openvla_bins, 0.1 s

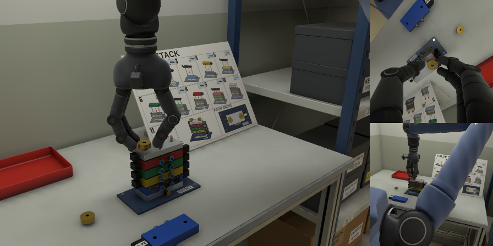R -81 32 712, 0 93 36, -100 -3 8, 28, tips 0 -26 177, 15 25 178, -15 25 178. Base. Camera 427, 0 -93 -36

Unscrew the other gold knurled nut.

128 128 128 128 128 128 38 128 132 128 128 124 128 128 125 128 128 128 128
